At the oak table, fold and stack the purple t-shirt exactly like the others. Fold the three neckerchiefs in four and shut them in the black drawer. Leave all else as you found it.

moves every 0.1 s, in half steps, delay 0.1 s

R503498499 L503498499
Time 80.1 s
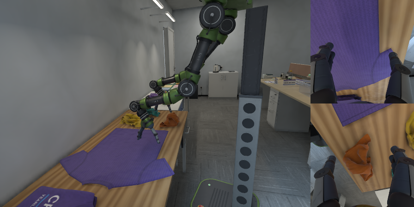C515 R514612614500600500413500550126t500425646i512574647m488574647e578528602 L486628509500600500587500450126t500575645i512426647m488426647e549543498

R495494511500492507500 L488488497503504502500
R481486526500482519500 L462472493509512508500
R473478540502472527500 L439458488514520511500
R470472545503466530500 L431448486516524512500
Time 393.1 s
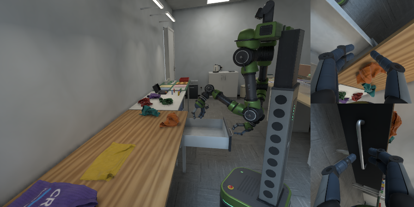C515 R676671617410537522464407509029t500477645i512522647m488522646e756582664 L583620583485598513411492455038t500528645i512473647m488473647e662598525

R501438498e502444504 L501438498e495450504
R501440498e501446503 L501440498e498450503
R499446497e500448500 L499446497e499450502
R498450499e501450498 L499450497e499448502
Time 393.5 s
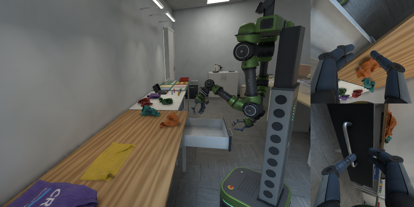C515 R676661617410537522464407509029t500477645i512522647m488522646e756572664 L583610583485598513411492455038t500528645i512473647m488473647e661589526

R498450499e499450497 L501450498e500448500
R501448498e500448500 L501448498e500448500
R501448498e497448501 L501448498e500448500
R501448498e499448502 L501448498e499448502
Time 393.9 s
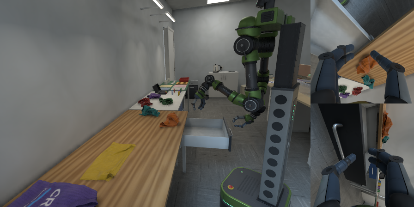C515 R676652617410537522464407509029t500477645i512522647m488522646e756564664 L583601583485598513411492455038t500528645i512473647m488473647e661580526

R500450500e500450500 L501450498e500448500
R500458500e498452496 L501458498e501448498
R501472498e497464493 L501472498e502458497
hold
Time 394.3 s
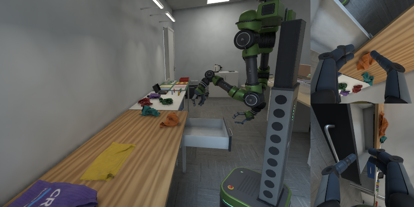C515 R676645617410537523464407509029t500477645i512522647m488522646e756556664 L583593583485598513411492455038t500528645i512473647m488473647e662572525

hold
hold
R500498500t500499500i500501500m500501500
R492494505497502498500t500495500i500505500m500505500
R484488511492504495500
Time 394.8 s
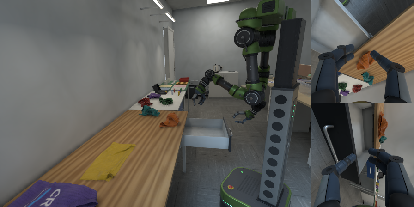C515 R676645617410537522464407509030t500476645i512523647m488523647e757555663 L583593583485598513411492455038t500528645i512473647m488473647e662571525

R478484517490506494500
R474480519489506495500
R474480519489506495500
R469478523486506496500
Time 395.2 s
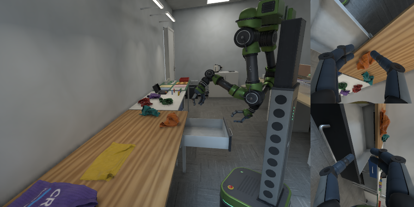C515 R672643620412542523460410516038t500472645i512527647m488527647e776554643 L583593583485598513411492455038t500528645i512473647m488473647e662571525

R461476528483508494500 L498500499
R457472532481510493500
R451468533479510492500
R445466539474512489500
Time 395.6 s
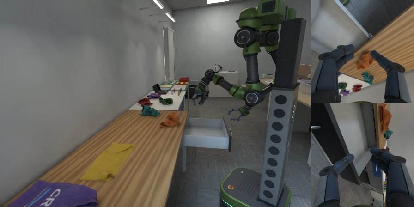C515 R666639625416548523458413527038t500472645i512527647m488527647e781555616 L583593583485598513411492455038t500528645i512473647m488473647e662571525

R437462545469514485500
R434460549466516483500
R435460547466518483500
R438464544467520484500
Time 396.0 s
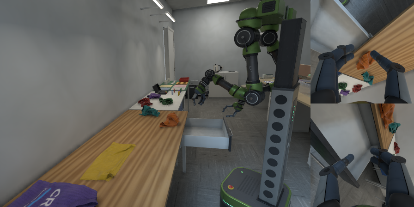C515 R656633632422559521454424546038t500472645i512527647m488527647e767562603 L583593583485598513411492455038t500528645i512473647m488473647e662571525

R440466543469524485500
R441468541471528487500
R444470541472530485500
R448472538472530485500
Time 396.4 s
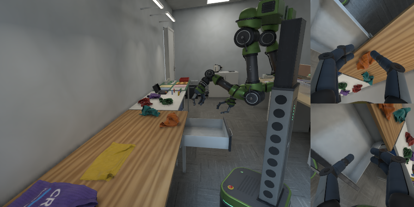C515 R646628639430569520457438565038t500472645i512527647m488527647e753568605 L583593583485598513411492455038t500528645i512473647m488473647e662571525

R448472538473530486500
R449472537473530486500
R450474535473530486500 L502500501
R451474533471530487500 L510506511498502499500
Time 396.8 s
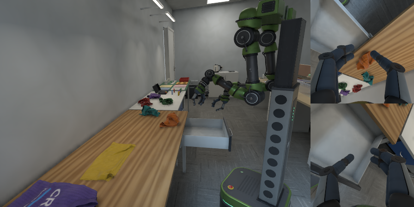C515 R637623646440578519465453581038t500472645i512527647m488527647e739571611 L583593583485598513411492455038t500528645i512473647m488473647e662571525

R452476531471532487500 L520512522
R454478528473532486500 L526518530498504496500
R455482524473530486500 L528518534498506496500
R456484522473530486500 L528520534498506496500
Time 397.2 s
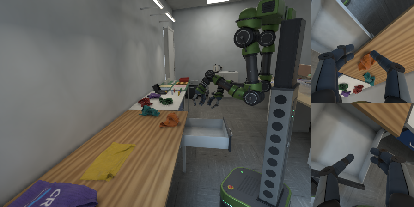C515 R629620651450585516478470593038t500472645i512527647m488527647e726572617 L585595587486598512410493456038t500528645i512473647m488473647e660571525

R455486519473530486500 L528520534498506496500
R456488515477534488500 L528520534498506496500
R456490510482536487500 L528520534498506496500
R455490508484538488500 L528518534498506496500
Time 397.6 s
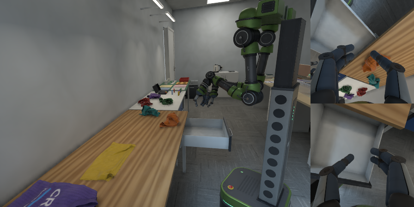C515 R621618655460591511495486599038t500472645i512527647m488527647e716572623 L590599593489599510409494460038t500528645i512473647m488473647e657571525

R455490508487538487500 L528518534
R455490508487540487500 L528518534498506499500
R457492509487538487500 L528520534497506498500
R457492509487538487500 L528520534498506496500
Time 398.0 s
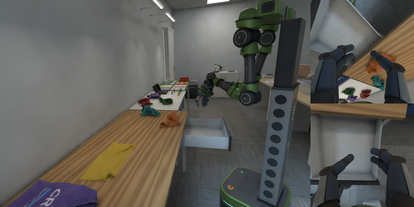C515 R613617656471595511517493598038t500472645i512527647m488527647e708570627 L595603599490599509407494463038t500528645i512473647m488473647e655571527

R459492510487538487500 L528520534498506496500
R458492507487540487500 L528520534498506496500
R459494505487540487500 L528520534498506496500
R460494503487540487500 L528520534498506496500
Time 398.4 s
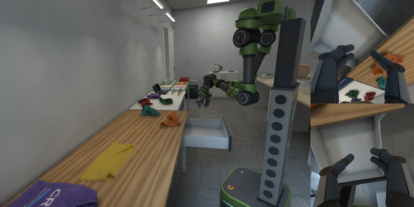C515 R606616658481598509539499592038t500472645i512527647m488527647e700567630 L599606605493599508406496466038t500528645i512473647m488473647e653572530

R462494505488538485500 L528520534
R462494505488538485500 L528520534499506497500
R463494503487538487500 L528520534498506496500
R464496501487540487500 L527518536498506496500
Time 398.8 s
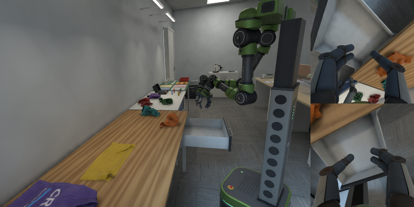C515 R599615659491600505559501581038t500472645i512527647m488527647e692564633 L604610610495600507405497469038t500528645i512473647m488473647e651572533

R465496499487540487500 L527518536498506496500
R465496499489538488500 L528520534
R468496499489536488500 L528518531498506496500
R478498498492526490500 L520512522
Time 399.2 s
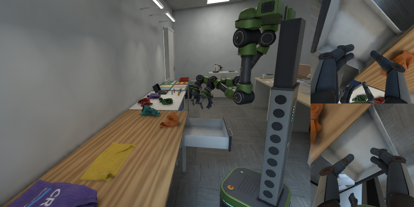C515 R593615659500600498576501565038t500472645i512527647m488527647e685561636 L608613617497600505404498472038t500528645i512473647m488473647e649572537

R489498498496514495500 L511506512
hold
hold
hold
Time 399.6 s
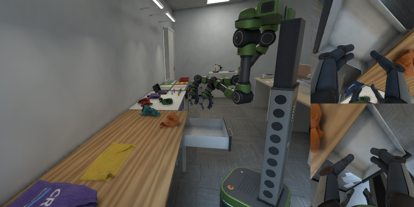C515 R591615659503600495582500558038t500472645i512527647m488527647e683560636 L610615619498600504404499474038t500528645i512473647m488473647e649572538

hold
hold
R503498499
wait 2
R503498499
B501505504
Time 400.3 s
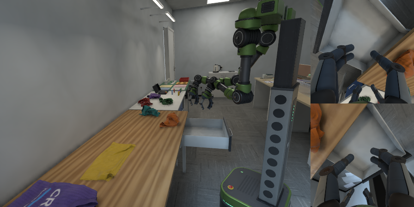C515 R591615658503600495582501558038t500472645i512527647m488527647e683560636 L610615619498600505404499474038t500528645i512473647m488473647e649572538

B504514512
B506525521
B508535528
B510544535
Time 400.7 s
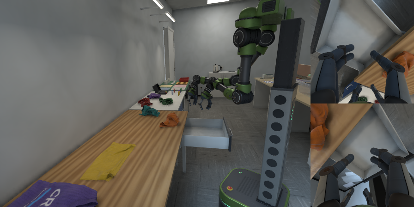C515 R582614650502600495579501561038t500472645i512527647m488527647e671559630 L602614612497600504405499470038t500528645i512473647m488473647e642572530

B512552542
B513558547
B513562550
B513564552
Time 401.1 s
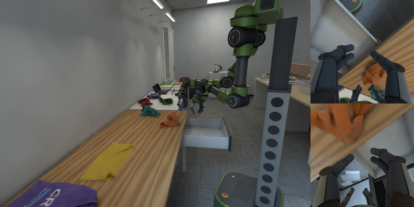C515 R551615620503600496570501571038t500472645i512527647m488527647e642560611 L576615584497600504409499457038t500528645i512473647m488473647e627572508

B513564553
B513563552
B513561550
B512557547
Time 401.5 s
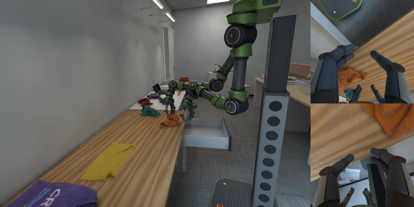C515 R521615579504600497558500581038t500472645i512527647m488527647e613560585 L552615548497600504417499444038t500528645i512473647m488473647e614572481

B511551542
B510543536
B508535529
L506498506499500502500 B506525521
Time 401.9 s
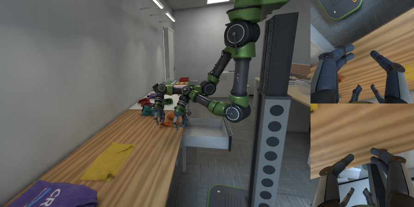C515 R502615545504600497548500588038t500472645i512527647m488527647e594560564 L537615517496600504425500434038t500528645i512473647m488473647e607572461

B503515512
B502505505
B505499503
B512497506
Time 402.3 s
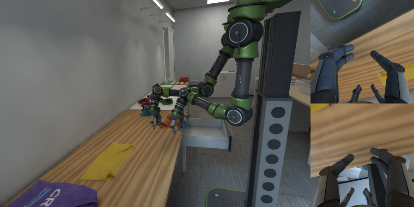C515 R499614536504600497545500589038t500472645i512527647m488527647e590560559 L534615509496600503427499432038t500528645i512473647m488473647e606572457

B519497511
B527497515
B534496519
B540496522
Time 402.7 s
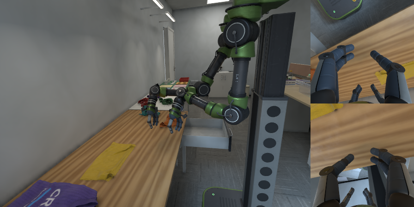C515 R490614535504600497542501591038t500472645i512527647m488527647e578559562 L526615510495600503429499429038t500528645i512473647m488473647e598572460

B544495525
B549494528
B553493531
B555493532
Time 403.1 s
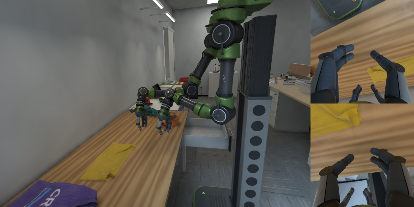C515 R469614531505600498535501594038t500472645i512527647m488527647e554560564 L507615508495600502435499424038t500528645i512473647m488473647e582572465

B557493533
B558494533
B559494533
B557494533
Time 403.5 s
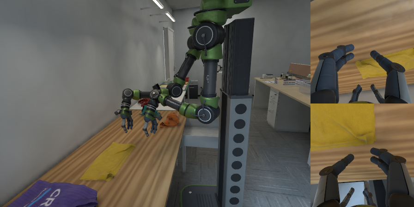C515 R444615523505600498525501597038t500472645i512527647m488527647e525560565 L484615505495600502443499418038t500528645i512473647m488473647e563572468

B555493532
B552494530
B549494528
B544495525
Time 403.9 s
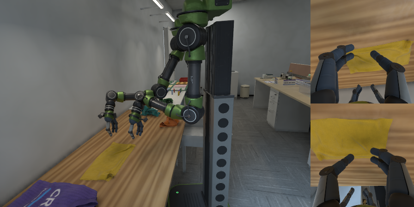C515 R421615513505600499516501599038t500472645i512527647m488527647e499560563 L462615499495600501451499413038t500528645i512473647m488473647e546572470

B538495522
B532496519
B526496515
B519497511
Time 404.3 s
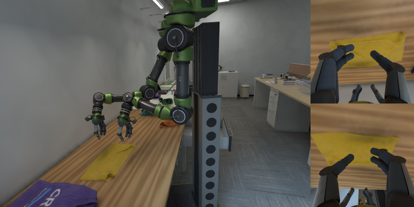C515 R406615506505600499510501600038t500472645i512527647m488527647e483560561 L448615494495600501457499410038t500528645i512473647m488473647e535572471

B511498506
hold
hold
hold
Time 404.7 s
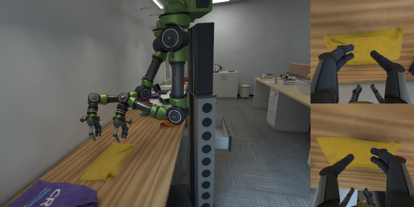C515 R402615504505600499508501600038t500472645i512527647m488527647e479560560 L445615493495600501458499409038t500528645i512473647m488473647e532572471

hold
hold
R497504501 L497504501
R501520498 L500520500
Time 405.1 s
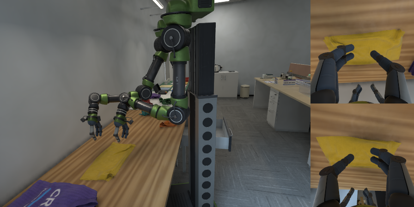C515 R403615504505600499508501600038t500472645i512527647m488527647e479560560 L445615493495600501458499409038t500528645i512473647m488473647e532572471

R507540497500498500500 L503540499
R508554495 L504554500
R508560495500496500500 L503560499
R504562493 L501562498502498501500
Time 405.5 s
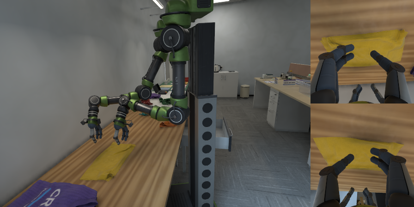C515 R403621503505600499507500600038t500472645i512527647m488527647e479559559 L445622493495600501458499409038t500528645i512473647m488473647e533572470

R504564493 L499564497
R506564494498498499500 L498562499
R506562494498496499500 L500562500
R506560494 L500560500499498502500
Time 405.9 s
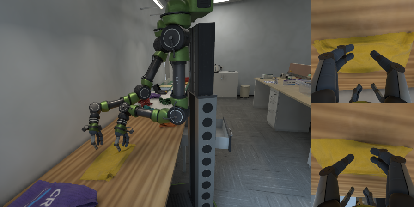C515 R404633502506600499506501600038t500472645i512527647m488527647e476558558 L445633492495600502459499409038t500528645i512473647m488473647e533572471

R506560494 L501562498
R506562494499498502500 L501560498
R503558495499498502500 L500558500
R504542498 L500540500
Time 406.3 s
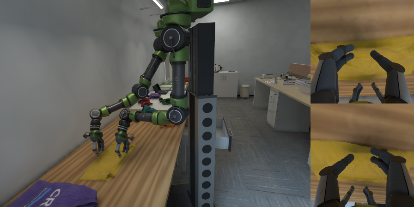C515 R404643501506600499504501600038t500472645i512527647m488527647e472554555 L445643492494600501460499408038t500528645i512473647m488473647e531572471

R503520499
hold
L504500500
hold
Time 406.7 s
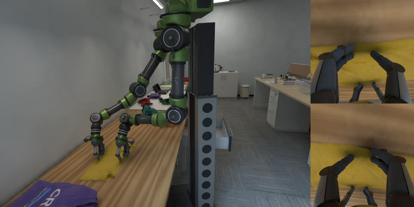C515 R404647500506600498503501600038t500472645i512527647m488527647e470553554 L444647492494600501460499408038t500528645i512473647m488473647e531572471

hold
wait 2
R502502501 L502502501
R502504501 L502504501
R502508501 L502506501
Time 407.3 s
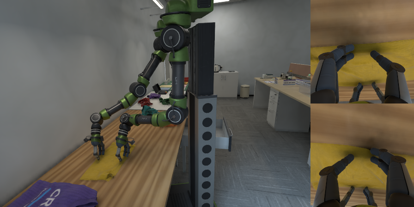C515 R404648500506600498504501600038t500472645i512527647m488527647e470552554 L445648492494600501460499408038t500528645i512473647m488473647e531572471

R502508501 L502508501
R502508501 L502508501
R502508501 L502508501
L500508500
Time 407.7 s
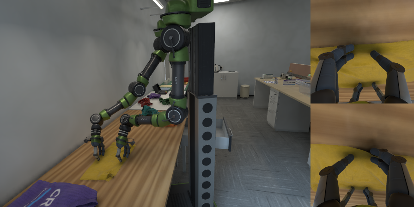C515 R404649500506600499504501600038t500472645i512527646m488527647e468551553 L445649492494600501460499408038t500528645i512473647m488473647e530572472

L500508500
R502504501
hold
R503504502498498499500
hold
